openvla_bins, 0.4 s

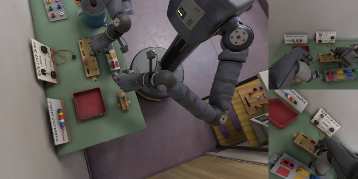R -169 -173 825, -14 28 95, -95 25 -21, 3, tips 17 34 106, 18 60 108, 6 44 75, -10 40 66, -21 39 59. L -64 -71 727, -40 -34 85, 88 -41 25, 16, tips 15 -26 124, 15 -69 126, 6 -44 74, -10 -40 66, -21 -39 59. Base. Camera 812, 15 -28 -95

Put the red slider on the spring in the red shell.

72 148 135 128 127 128 16 128 128 128 128 128 128 128 128 128 128 128 128 128 128 128 128 128 128 128 128 128 41 128 128 128 128 128 128 128 128 128 128 128 128 128 128 128 128 128 128
